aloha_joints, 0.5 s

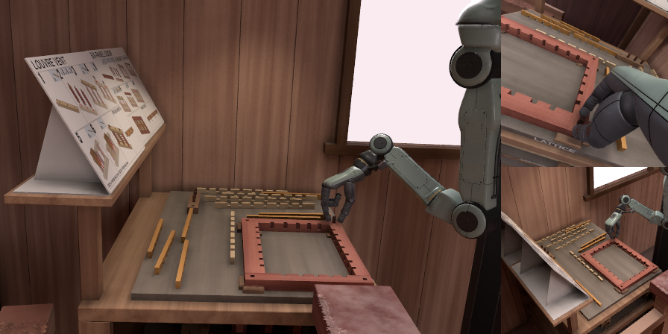R joints 52 -13 133 36 -95 -28, 383 -147 67, 8 23 -97, 99 -13 5, 8, tips 20 37 149, 21 75 150, 8 53 84, -13 48 79. Torso joints 612. Base. Camera 764 1267 592, -8 -96 -26, -100 7 5
[0.900, -0.235, 2.327, 0.623, -1.652, -0.495, 0.07, 0.020, 0.037, 0.149, 0.021, 0.075, 0.150, 0.008, 0.053, 0.084, -0.013, 0.048, 0.079, 0.612, 0.000, 0.000, 0.000]

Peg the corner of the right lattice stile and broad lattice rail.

[0.895, -0.191, 2.381, 0.628, -1.729, -0.433, 0.07, 0.020, 0.036, 0.149, 0.021, 0.076, 0.151, 0.008, 0.053, 0.089, -0.014, 0.048, 0.079, 0.612, 0.000, 0.000, 0.000]
